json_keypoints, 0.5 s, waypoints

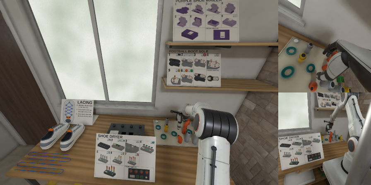R 781 -153 151, 0 2 -100, 97 -23 -1, 91, tips 21 10 177, 34 122 178, 9 123 178, -14 57 94, -31 56 84. Base. Camera 33 163 854, 89 7 -46, 8 -100 0
{"arm": {"points": [781.1, -155.6, 270.9, 726.4, -139.8, 151.5, 834.8, -165.9, 150.4], "thumb": [21.2, 9.7, 176.8], "index": [33.9, 122.4, 178.4], "middle": [9.2, 122.6, 177.8], "ring": [-14.2, 56.8, 94.0], "little": [-30.6, 55.5, 84.4]}, "base": [0.0, 0.0, 0.000]}

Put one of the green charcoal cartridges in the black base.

{"arm": {"points": [811.0, -347.0, 270.5, 769.1, -309.7, 150.6, 852.5, -384.3, 150.4], "thumb": [21.2, 9.8, 176.9], "index": [33.9, 122.6, 178.5], "middle": [9.2, 122.8, 177.8], "ring": [-14.3, 56.7, 94.0], "little": [-29.7, 55.7, 84.0]}, "base": [0.0, -0.2, 0.000]}
